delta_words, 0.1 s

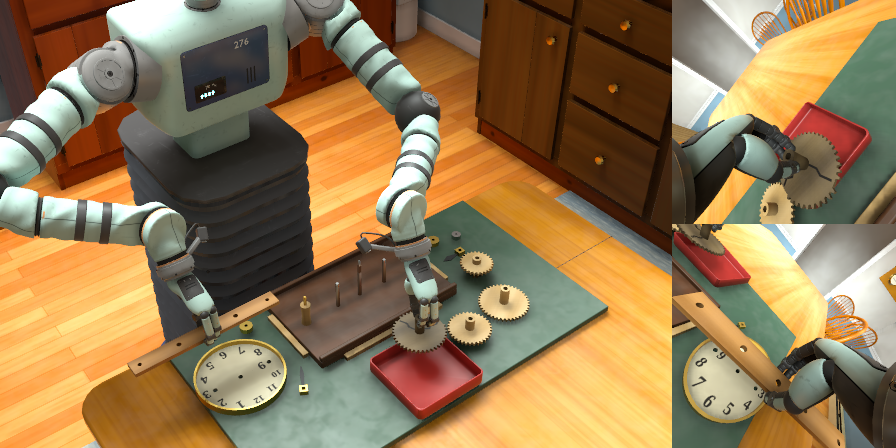R -265 1128 1089, 0 100 0, 58 0 -82, 27, tips 13 19 104, 18 59 105, 4 59 105. L 115 1147 1129, -1 100 2, -45 -2 89, 10, tips 13 -29 104, 20 -52 105, 6 -51 105. Base. Camera 1264, -2 63 77, 100 3 0

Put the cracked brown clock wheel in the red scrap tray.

R right 0 close 15t502519495i499488497m500494498 L right 9 down 12 near 30 tipnear 1 cw 1 close 10t502487496i498508497m500505498 B500500500
